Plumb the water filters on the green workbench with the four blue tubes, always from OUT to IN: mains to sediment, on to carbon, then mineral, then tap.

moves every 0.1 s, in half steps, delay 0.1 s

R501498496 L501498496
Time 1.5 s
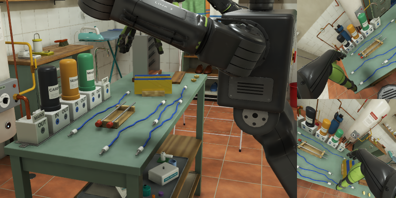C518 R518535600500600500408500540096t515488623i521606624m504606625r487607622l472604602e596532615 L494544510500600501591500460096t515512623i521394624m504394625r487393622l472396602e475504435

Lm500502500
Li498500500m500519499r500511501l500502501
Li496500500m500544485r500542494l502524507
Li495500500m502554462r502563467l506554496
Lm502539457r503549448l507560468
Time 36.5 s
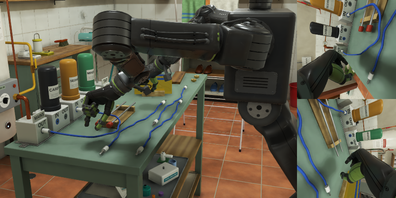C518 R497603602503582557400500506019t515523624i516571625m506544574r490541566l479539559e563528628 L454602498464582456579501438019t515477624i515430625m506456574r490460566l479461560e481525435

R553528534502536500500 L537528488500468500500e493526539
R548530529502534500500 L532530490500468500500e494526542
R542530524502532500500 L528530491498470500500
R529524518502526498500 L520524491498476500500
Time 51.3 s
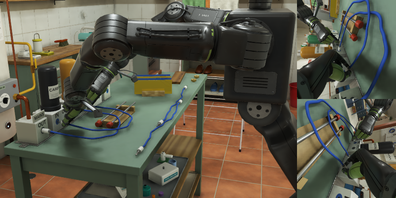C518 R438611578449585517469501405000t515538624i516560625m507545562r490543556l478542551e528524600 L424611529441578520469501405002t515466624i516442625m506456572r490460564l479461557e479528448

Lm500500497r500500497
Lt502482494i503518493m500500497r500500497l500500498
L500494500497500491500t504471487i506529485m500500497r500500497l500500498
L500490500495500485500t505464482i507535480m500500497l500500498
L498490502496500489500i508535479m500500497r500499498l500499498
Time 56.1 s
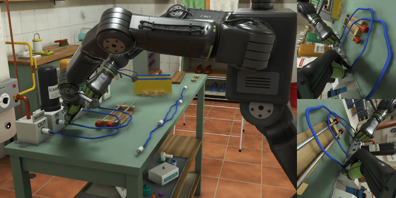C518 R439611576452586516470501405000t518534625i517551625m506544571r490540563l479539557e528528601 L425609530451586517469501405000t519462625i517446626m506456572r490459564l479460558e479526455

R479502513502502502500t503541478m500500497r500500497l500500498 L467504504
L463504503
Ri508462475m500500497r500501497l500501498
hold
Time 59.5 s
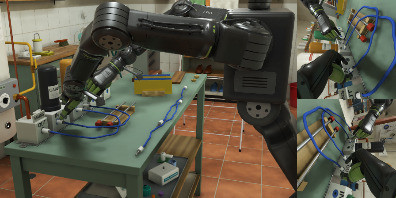C518 R442603579444580523458497409020t515523624i515571625m507544574r490541566l478540558e536522609 L425602527442580516480505402019t515477624i515429625m506456574r490460566l479461559e480521446

R546462514496530511500 L532464471509472506500
R548474517497530508500 L532476467508470503500e511472475
R547484519497528506500 L532484467506470501500e509478481
R549492519496530501500e529490518 L532490467504470499500e507488483
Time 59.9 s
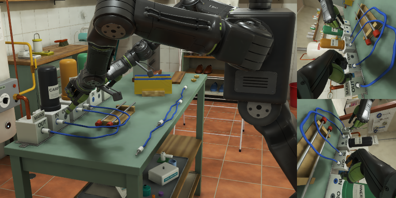C518 R452596582444576533440490421020t515523624i515571625m507544574r490541566l478539559e545514615 L432595521436576508502512401019t515477624i515429625m506456574r490460566l479461559e482514437

R551496519496530497500e526494515 L532496467501472496500e505496485
R549496519497530493500e520492512 L532496469497472493500e504496489
R546498516498530489500e515492507 L532498469496470491500e503496494
R542496516500528488500e510490502 L530498471494470489500e502494500
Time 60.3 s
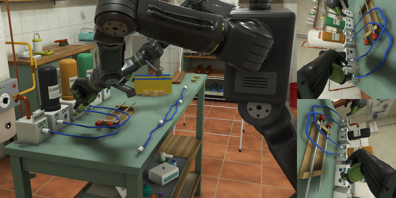C518 R463595587455579542423490437020t515523624i515571625m507544574r490541566l478539559e552512619 L438594513439579494524511404019t515477624i515429625m506456574r490460566l479461559e484512433

R538498513501526486500e504488499 L525498474492474488500e501494504
R528498511501524484500e495486493 L518496481490478488500e500494510
R519498506501520484500e490488490 L512498488488482488500e497496516
R510498502502510488500e491492492 L507498495494490491500
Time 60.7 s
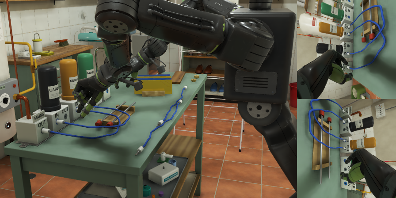C518 R471595591472582549412499453020t515523624i515571625m507544574r490541566l478539559e554510619 L443594508449583478542502409019t515477624i515429625m506456574r490460566l479461559e484511433

hold
R500496498500500500500
hold
hold
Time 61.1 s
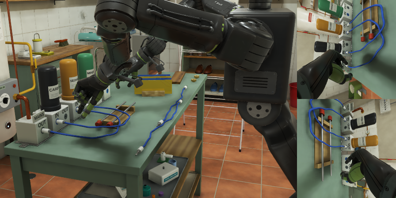C518 R472595591477583551410502456020t515523624i515571625m507544574r490541566l478539559e553509618 L444594507452584475545500411019t515477624i515429625m506456574r490460566l479461559e484510434

hold
B496497500
B486491500
B474482500
B463475500
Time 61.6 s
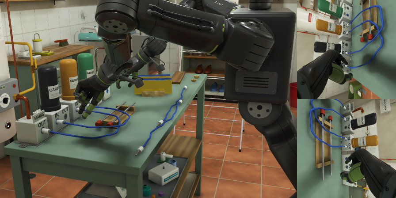C518 R473595591477583551410503456020t515523624i515571625m507544574r490541566l478539559e556509619 L445595508452584476545499411019t515477624i515429625m506456574r490460566l479461559e487510435

B459473500
B461475499
B470480500
B483489500
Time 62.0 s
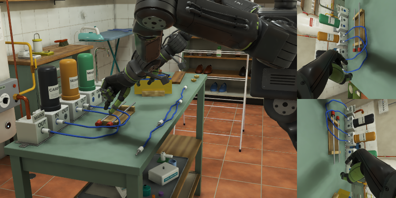C518 R496594598476583550410501456020t515523624i515571625m507544574r490541566l478539559e576509625 L468593514451584476544500410019t515477624i515429625m506456574r490460566l479461559e506510440

hold
hold
R494502497
hold
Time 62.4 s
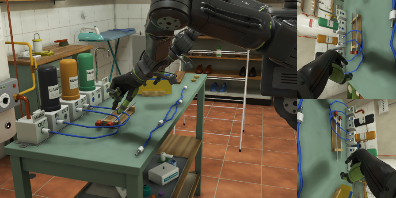C518 R499595599476583550410502456020t515523624i515571625m507544574r490541566l478539559e579509625 L471594515451584476545500410019t515477624i515429625m506456574r490460566l479461559e511511441

L513490504500500502500
hold
hold
hold
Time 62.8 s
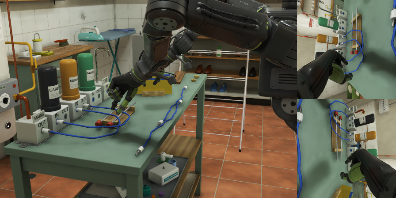C518 R499595598477583550410502456020t515523624i515571625m507544574r490541566l478539559e580509626 L471594515451584475545500411019t515477624i515429625m506456574r490460566l479461559e511510441

hold
hold
R508502501500508500500e499516506 L507502495500492500500e496516499
R517506505500518500500e502530513 L512506490500484502500e492530497
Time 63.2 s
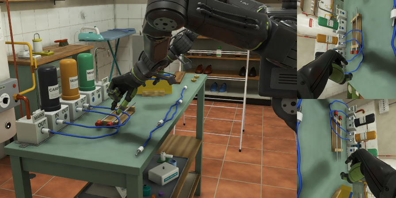C518 R498595598477583550410502456020t515523624i515571625m507544574r490541566l478539559e580509626 L471594515452584475545499411019t515477624i515429625m506456574r490460566l479461559e511510442

R530512512502526500500e505538515 L522512482500476502500e489540492
R542514518502532502500e509542518 L527514472500468502500e491540496
R551512521502534502500e516546521 L533512465500464502500e493530503
R555506524502536500500e522548522 L535506464500466502500
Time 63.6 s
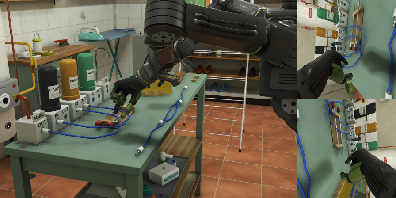C518 R505598601486583554404501473020t515523624i515571625m507544574r490541566l478539559e582517629 L475597511456584467560500420019t515477624i515429625m506456574r490460566l479461559e509518440

R556502526502536500500e520542516 L537500462498466502500
R559504525502536500500 L537502462498466502500
R559514525502534500500 L535514462498466500500
R555526524502534500500 L534528459498466500500
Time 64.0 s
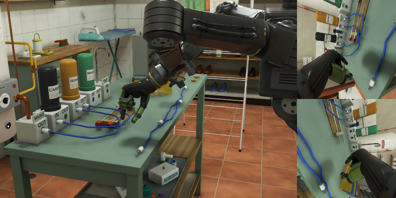C518 R517599607500582557400501499020t515523624i515571625m507544574r490541566l478539559e587525633 L483598503465583456578500438019t515477624i515429625m506456574r490460566l479461559e508520442

R551544523502536500500 L533544461498466502500
R545554520502534500500 L528554467500466502500
R532548514502526498500e492546499 L520548479500474502500e493538527
R519534507502518498500 L512534488498484502500
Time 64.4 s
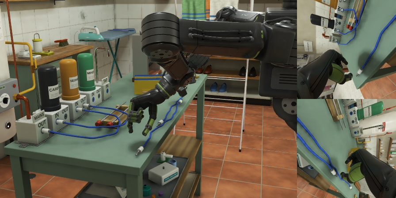C518 R529608612514582556403500525020t515523624i515571625m507544574r490541566l478539559e587532634 L490607494477583449592501460019t515477624i515429625m506456574r490460566l479461559e507528445

R510516502 L505516495500492500500
R502502498
L502498498500500500500
hold
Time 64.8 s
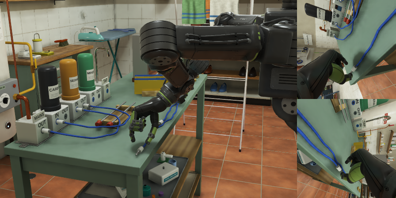C518 R532613613519581555406500533020t515523624i515571625m507544574r490541566l478539559e586536633 L491612493481583447595501468019t515477624i515429625m506456574r490460566l479461559e506532448

hold
L500498498
hold
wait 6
R505506495t500505500i500496500 L502506500t500495500i500504500
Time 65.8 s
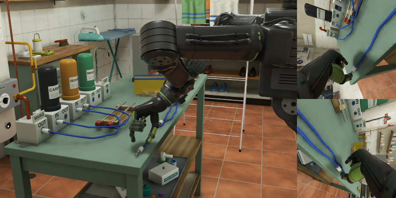C518 R531613613519581555405500533020t515523624i515571625m507544574r490541566l478539559e586536633 L491612493481582446595501468019t515477624i515429625m506456574r490460566l479461559e506532448

R509510494 L502512500500498500500
R507506497i500496500 L502510498t500495500i500504500
Rt500501500i500499500l501500500 Lt500498500
R502498498t500505499i500495499m500500499r500500499l501500499 Lt500494499i500507499m500500499r500500499l500500499
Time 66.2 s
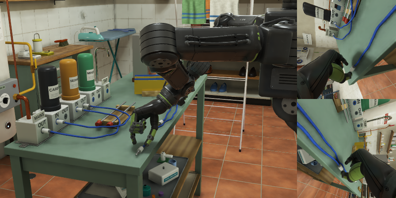C518 R532615612519581555405500533014t515527624i515568625m507544574r490541566l478539559e586537633 L491614493482582446595500469013t515473624i515432625m506456574r490460566l479461559e506533448

Rt500502500i500498500m499500500r500499500l501500500 Lt500498500i500502500m500500501r500500501l500500501
R502500498t501506499i501494499m500500499r500500499l500500499 L502500498t500501500i500499500m500500501
R502508498t500501500i500499500m500500501r500500501l500500501 L502510500i500498500l500500501
R502514498t500506499i500495499m500500499r500500499l500500499 L500520500
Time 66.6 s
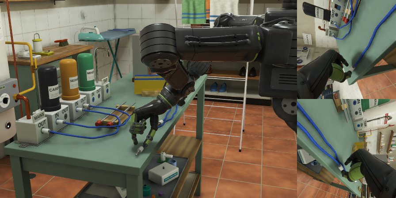C518 R533615612519581555405500533008t515531624i516564625m506544573r490540565l479539559e586538633 L491614493482582446595500469008t515470624i516436625m506457574r490460566l479461560e506534449

R507512495t499497501i499503501m500500501r500500501l500500501 L500522498
R511508494500500502500 L503518496
R509506496 L502510498
R504508499t500498500 L502502498
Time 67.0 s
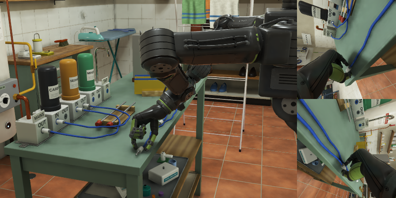C518 R534618612519581555405500533008t515531624i515564625m506544574r490540566l479539559e585539633 L491619493482582446595500468010t515471624i516435625m506456575r490460566l479461560e506537450

R502508498 Lt501496500i500502500m500500499r500500499l500500499
R500506498 Lt501491498i501507498m500500497r500500497l500500498
R502504498 Lt502486496i502512496l501500497
Lt501491498i501508498m500500497r500500497
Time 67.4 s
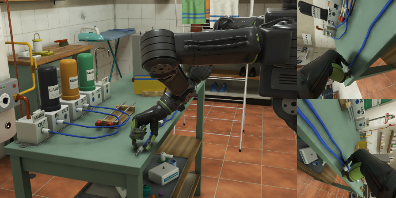C518 R534619612518581555405499533010t515529624i515565625m506544574r490540566l479539560e585540633 L491619493482582446595501468006t515468624i516437625m506456573r490460565l479461559e506537450

Lt500501501i499498501m500500497r500500497l501499497
Li499499501m500500497
R502502498 Lm500500497r499499498l500500498
R502496498 Lt501499500l500500499
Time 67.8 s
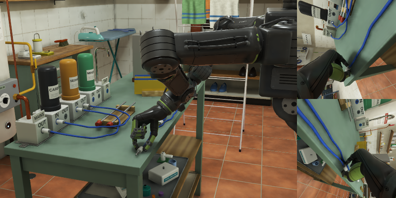C518 R534620612518581555405499533010t515529624i515565625m506544574r490540566l479539560e585541633 L492619493482582446595501468004t515466624i516439624m506456570r491460561l479460556e506537450

R502490498 Lm500501500r500499500
Lt501500500m500500502r500500501l500500501
R502492498 Li500499500r500500502l500500502
R511494496 Lm500500502r500500502
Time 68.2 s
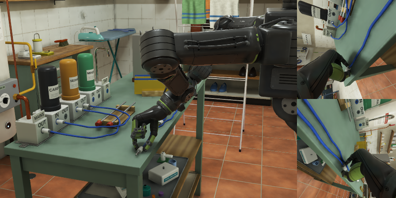C518 R534619612518581555405499533010t515529624i515565626m506544574r490540566l479539560e586540633 L491619493482582446595500469004t514467624i516439625m506457569r490459561l479460555e506537450

R518496493 Lm500500502r500500502l500500502
R516500493 Lt501501500
R507502497 Li500499501m500500502
R502506498 Lr500500501
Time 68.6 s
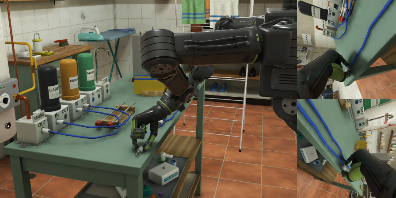C518 R537618611518581555405499532010t515529624i515565626m506544574r490540566l479539560e587540634 L491619493482582446595501469004t515467624i516438624m507457571r490459563l478460557e506537450

R500510498 Lt500503501i499498501
hold
R500500498 Ll501500501
Li500498500
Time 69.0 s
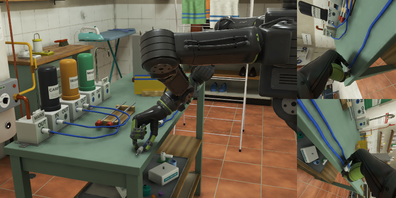C518 R537620611518581555405499533010t515529624i515565625m506544574r490540566l479539560e586541633 L491619493482582446595501468006t514469624i515438625m507457572r490459564l478460558e506537450

R502500498
Rt501505500i501495500 Lt501496499i500502499
Rt500505500 Lt501490497i501508498m500500499l500500499
Rt500505500i501494500 Lt502484495i502514496m500500497r500500497l500500497
Rt500504500i501493499 Lt502482494i503517494m500500497
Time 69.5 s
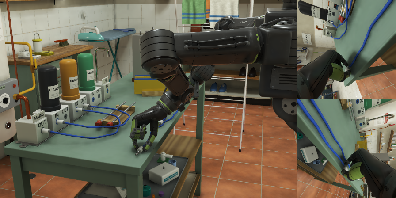C518 R536620611518581555405499533005t515533624i515563626m506544574r490540566l479539560e586541633 L491619493482582446595501469002t515465623i516440624m507457572r490459564l479460558e506537450

Rt500504500i501492499 Li503517494m500500497r500500497
Rt500500499i501496499 Lm500500497r500500497l501499498
Rt501507498i502489497m500500499r500500499l500500499 Lm500500497l501499498
Rt501515495i503482494m500500497r500500497l500500497 Lm500500497r500500497l500499498
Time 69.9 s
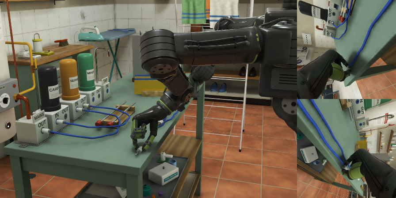C518 R536620611518581555405499533003t515534624i515561626m506544574r490540566l479539560e586541633 L491619493482582446595501469001t514464623i516440625m507456568r490459560l479460555e506537450

Rt502520493i504478492l501500497 Lm500500497l500500498
Rm500500497r500500497 Lm500500497r500499498l500500498
Rt502519493i504478491m500500497r500500497l501501498
Rm500500497l501500498 Lm500499498r499499498l500499499
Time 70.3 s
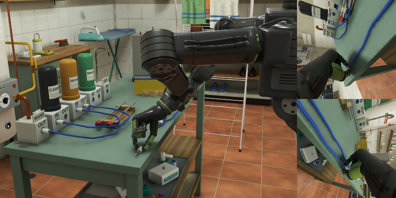C518 R536620611518581555405499533001t515536624i516560626m507544571r490540563l479539556e586541633 L491619493481582446595501469001t514464623i516440625m507456564r490459558l479459552e506537450

Rm500500497r500500497l500500498
Rt503519493m500500497r500500497l500500498
Lr500499499
Rm500500497r500501497l500501498
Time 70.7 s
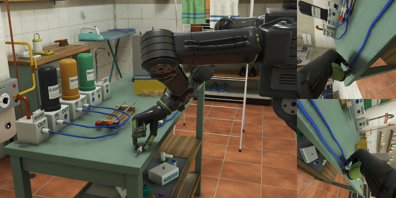C518 R536620611518581555406499533001t515536624i516560626m507544567r491540559l479540554e586541633 L491619493482582446595501469001t514464623i516440625m507455563r490458556l478458551e506537450

hold
R503500496500498498500m500500497r499501498 L502498498
R503484494507498495500e485490493 L502482498493502503500
R501464494516496493500m500501498r499501499l500501499e475482489 L500462500485504505500t502487496i502514495r500499500
R495440493524492492500e468472486 L497438504476508508500t502493498i501508497l500500499e498460534
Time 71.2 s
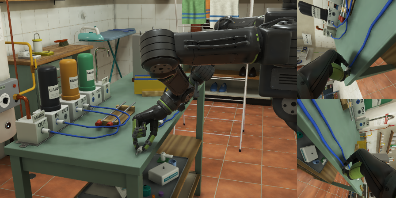C518 R537619611519580557405500532001t515536624i517559626m507544563r490541557l479540552e585541633 L492618493481581445595501468001t514464623i516440625m507455563r490457556l478458551e506536450

R492420490530488491500t502514495i501485494r500502499l500501499e465464481 L497420508470512511500t502495499i501506498e500446543
R486404485530486491500t502509498i500490497e467454482 L494406509472514511500t501494498e504438533
R482400485526486492500t502510497i501489497e477450484 L492400509476514510500e507436518
R479398484519484497500t502509497i502490497e490444490 L488398508482514509500e512432502
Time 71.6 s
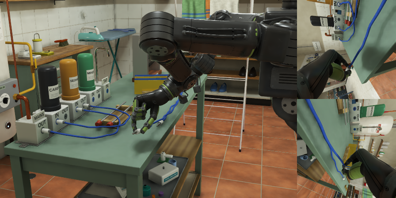C518 R534602610518566573403500524002t515536624i516560626m507545562r490543556l478542551e578533630 L490601494470567432592500460002t515465624i516440625m507455563r490457556l478458550e506525457

R475398481513482498500e503440494 L486398510489518506500e515430484
R469400478506478499500t501509497e511442496 L482402511496520501500e520432467
R462408475502476500500 L476410512500524500500e522438455
R452438471494472499500 L471440515505528497500
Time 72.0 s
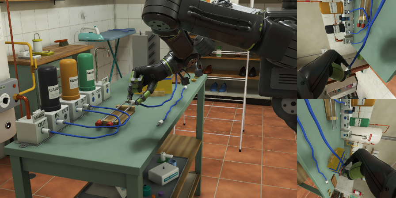C518 R528580606508558581401500510002t516535624i516560626m507545562r490543556l478542551e579520628 L486579497458559431586500448002t515465624i516440625m507455563r490457556l478458550e509510454

R448470472486470498500 L469472517510530490500
R450486475478470498500t501511497i501489497 L467488516517528485500
R453492477474474497500t501513496i501487496 L469494515519526483500t500493498i501507498
R459494480472476497500t501515495i502485495 L473496513520524481500t500491497i501509497
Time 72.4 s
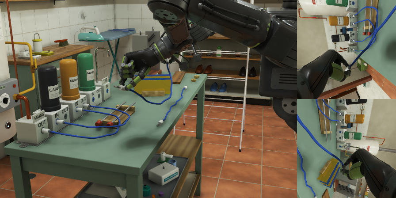C518 R516572600492565575401502489002t516535624i516560626m507545562r490543556l478542551e583515629 L479571501449567445573499431002t515465624i516440625m507455563r490457556l478458550e513505442

R463494481472476495500t502517494i503483493 L476496512520522479500t501489496i502511496
R461494481475474493500t502518493i503481492 L476496512518524481500t501491497i501509497
R457496480481472494500t503521492i504480492 L473496513513528484500t501493498i501507498
R464496483488474498500 L477496512508526491500t501491497i501509497e508504477
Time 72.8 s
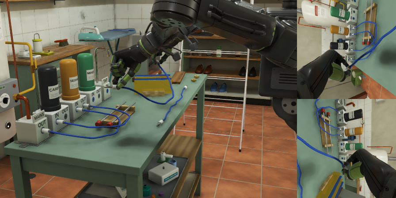C518 R506571596483579559405502470002t515535624i516559626m507545562r490543556l478542551e587516632 L473571505452580464559500419002t514465623i516440624m507455563r490457556l478458550e515508429

R476498487496478499500 L484498507503522496500t502489497i502511496
R491498492498488502500t503520492 L495496503502512500500t502487496i502513495
R501498496t503514495i499485494 L500498500502504500500t501493498i501507498
Rt503509498i498490497 Lt501494498i501506498
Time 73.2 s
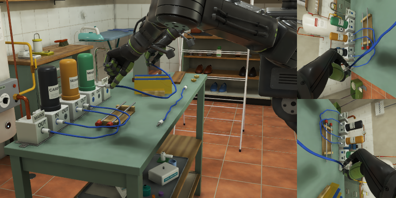C518 R500572593476583551410502456001t515536624i519559626m507545562r490543556l478542551e587517632 L469571507450583475546500411002t514465624i516441624m507455563r490457556l478458550e517509426

Rt504509497 L502498498
Ri501491497
hold
hold
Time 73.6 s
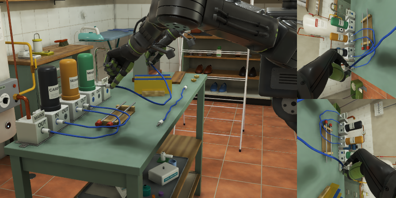C518 R500571593476583551410501456002t517535624i516560626m507545562r490543556l478542551e588518632 L469571507450583475545500411002t514465624i516440624m507455563r490457556l478458550e517509425

hold
hold
hold
Rt500510497 B503497500
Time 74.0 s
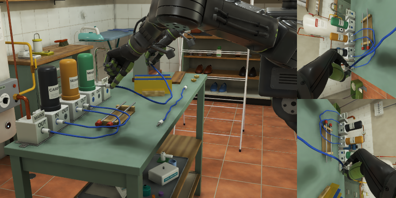C518 R500572593476583551410501456002t517535624i516560626m507545562r490543556l478542551e588518632 L469571507450583475545500411002t514465624i516440624m507455563r490457556l478458550e517509425

B513489500
B525479500
B533472500
R493508515 B535470500
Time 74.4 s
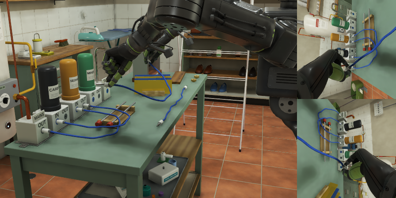C518 R498570597475582551410501456002t516535624i516560626m507545562r490543556l478542551e584518638 L466570511450583476545501411002t514465624i516440624m507455563r490457556l478458550e513509431

B530474500
B519483500
hold
hold
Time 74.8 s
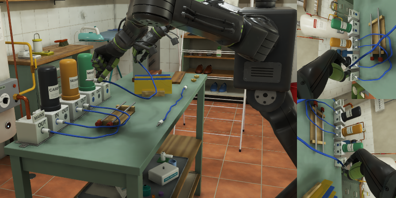C518 R486573615476583550410501456002t516535624i516560626m507545562r490543556l478542551e575518653 L455572530451583474545499411002t514465624i516440624m507455563r490457556l478458550e504509446

hold
hold
R494508513500500498500
hold
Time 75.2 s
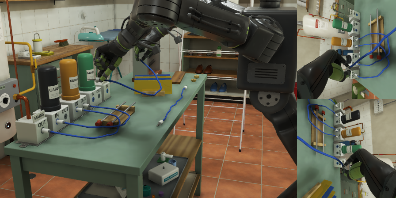C518 R489571611475582551410501455002t516535624i516560626m507545562r490543556l478542551e576518652 L458570525450583476545501411002t514465624i516440624m507455563r490457556l478458550e505509445

R499500504
hold
hold
hold
